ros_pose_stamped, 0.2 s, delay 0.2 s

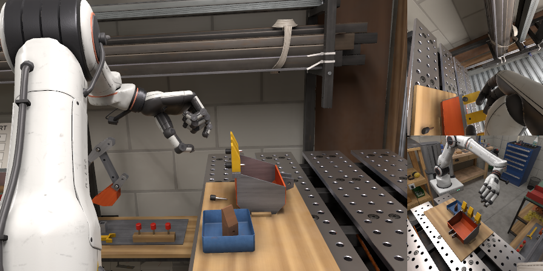R 719 -12 1134, -8 -62 -78, 79 -52 32, 29, tips 22 30 161, 23 100 157, 9 62 105, -14 57 93, -30 55 84. Base. Camera -135 -185 1373, 95 18 -24, 18 -98 -5
pose: {position: {x: 0.7188, y: -0.0120, z: 1.1341}, orientation: {x: 0.851, y: 0.407, z: -0.181, w: 0.277}}
gripper: {position: 0.0294}
thumb: {thumb_x: 0.0220, thumb_y: 0.0303, thumb_z: 0.1607}
index: {index_x: 0.0233, index_y: 0.1001, index_z: 0.1573}
middle: {middle_x: 0.0090, middle_y: 0.0620, middle_z: 0.1050}
ring: {ring_x: -0.0143, ring_y: 0.0570, ring_z: 0.0935}
little: {little_x: -0.0303, little_y: 0.0554, little_z: 0.0842}
base: {forward: 0.0000, left: 0.0000, turn_left: 0.000}

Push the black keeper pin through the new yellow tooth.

pose: {position: {x: 0.7184, y: -0.0209, z: 1.0907}, orientation: {x: 0.776, y: 0.505, z: -0.225, w: 0.303}}
gripper: {position: 0.0283}
thumb: {thumb_x: 0.0232, thumb_y: 0.0318, thumb_z: 0.1549}
index: {index_x: 0.0233, index_y: 0.1015, index_z: 0.1568}
middle: {middle_x: 0.0087, middle_y: 0.0619, middle_z: 0.1052}
ring: {ring_x: -0.0142, ring_y: 0.0574, ring_z: 0.0939}
little: {little_x: -0.0300, little_y: 0.0554, little_z: 0.0847}
base: {forward: 0.0000, left: 0.0002, turn_left: 0.000}
